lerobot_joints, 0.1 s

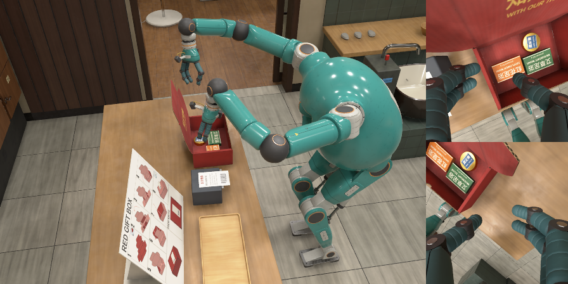R joints 119 68 -60 73 108 -103 87, 591 -232 208, -3 25 -97, 65 -73 -20, 40, tips 0 -29 145, 12 28 147, -12 28 147. L joints 117 57 -59 94 -88 90 -50, 577 78 171, 20 -20 -96, -42 -90 10, 45, tips 0 30 145, 12 -30 146, -12 -36 147. Torso joints 344. Base. Camera 680 1357 1218, -8 -75 -65, -99 13 -4
{"right_j1.pos": 118.5, "right_j2.pos": 68.0, "right_j3.pos": -60.3, "right_j4.pos": 73.1, "right_j5.pos": 107.7, "right_j6.pos": -103.2, "right_j7.pos": 86.8, "right_grip.pos": 31, "right_thumb_x.pos": 0.0, "right_thumb_y.pos": -28.9, "right_thumb_z.pos": 145.2, "right_index_x.pos": 11.5, "right_index_y.pos": 27.9, "right_index_z.pos": 146.5, "right_middle_x.pos": -11.5, "right_middle_y.pos": 27.8, "right_middle_z.pos": 146.7, "left_j1.pos": 117.1, "left_j2.pos": 56.8, "left_j3.pos": -59.5, "left_j4.pos": 93.8, "left_j5.pos": -87.7, "left_j6.pos": 90.5, "left_j7.pos": -50.0, "left_grip.pos": 36, "left_thumb_x.pos": 0.0, "left_thumb_y.pos": 29.8, "left_thumb_z.pos": 144.6, "left_index_x.pos": 11.5, "left_index_y.pos": -29.9, "left_index_z.pos": 146.2, "left_middle_x.pos": -11.5, "left_middle_y.pos": -35.7, "left_middle_z.pos": 146.7, "t1.pos": 344.4, "forward.pos": 0.0, "left.pos": 0.0, "turn_left.pos": 0.0}

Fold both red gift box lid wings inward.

{"right_j1.pos": 120.9, "right_j2.pos": 60.4, "right_j3.pos": -60.3, "right_j4.pos": 57.8, "right_j5.pos": 105.6, "right_j6.pos": -105.6, "right_j7.pos": 72.6, "right_grip.pos": 32, "right_thumb_x.pos": 0.0, "right_thumb_y.pos": -28.7, "right_thumb_z.pos": 145.1, "right_index_x.pos": 11.5, "right_index_y.pos": 28.0, "right_index_z.pos": 146.5, "right_middle_x.pos": -11.5, "right_middle_y.pos": 28.0, "right_middle_z.pos": 146.7, "left_j1.pos": 114.6, "left_j2.pos": 63.0, "left_j3.pos": -55.3, "left_j4.pos": 88.8, "left_j5.pos": -80.8, "left_j6.pos": 92.9, "left_j7.pos": -71.1, "left_grip.pos": 34, "left_thumb_x.pos": 0.0, "left_thumb_y.pos": 30.1, "left_thumb_z.pos": 145.2, "left_index_x.pos": 11.5, "left_index_y.pos": -28.5, "left_index_z.pos": 146.7, "left_middle_x.pos": -11.5, "left_middle_y.pos": -31.0, "left_middle_z.pos": 146.7, "t1.pos": 344.2, "forward.pos": 0.0, "left.pos": -0.1, "turn_left.pos": 0.0}
